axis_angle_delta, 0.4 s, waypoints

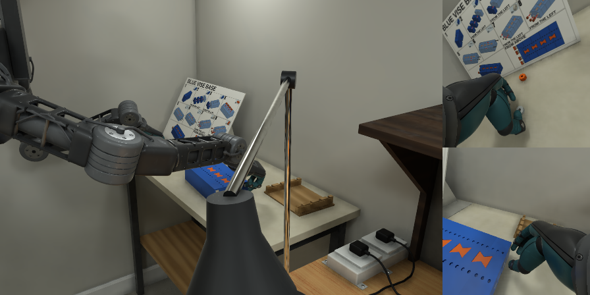R 691 -137 55, -6 37 -93, 99 17 0, 20, tips 14 29 125, 24 64 125, 6 64 125, -10 40 66. L 489 320 15, 0 0 -100, -82 -57 0, 14, tips 18 -26 106, 18 -67 108, 6 -43 74, -10 -40 66. Base. Camera 271 -1178 595, 29 89 -34, 95 -31 0

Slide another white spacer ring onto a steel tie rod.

right position: 0.0 0.0 0.0; gripper: 2.0; thumb: 0.0 -0.1 0.0; index: 0.0 0.0 0.0; middle: 0.0 0.1 0.0; ring: 0.0 0.0 -0.1
left position: -0.3 -0.1 -2.3; rotation: 0.05 0.29 -0.96 0.1; gripper: 1.3; thumb: 0.0 0.0 0.0; index: 0.0 0.0 0.0; middle: 0.0 0.0 0.0; ring: 0.0 0.0 0.0
base: 0.0 0.0 0.0
